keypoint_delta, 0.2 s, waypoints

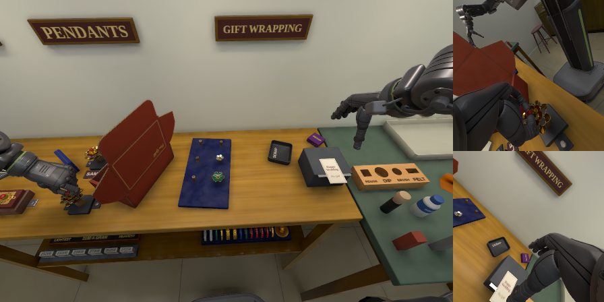R 275 307 332, 0 100 0, -9 0 100, 81, tips 13 -10 103, 18 89 104, 3 90 105, -11 90 102, -24 88 86. L -438 495 269, 0 100 0, -100 0 6, 4, tips 15 -27 90, 15 -50 92, 6 -38 52, -9 -35 47, -18 -35 43. Base. Camera 564, 0 76 65, 100 0 0

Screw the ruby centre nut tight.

R499500500501499500501500500 L500501501504499501495499499t499492497i502512493m500500500r500501501l500500500 B500500500
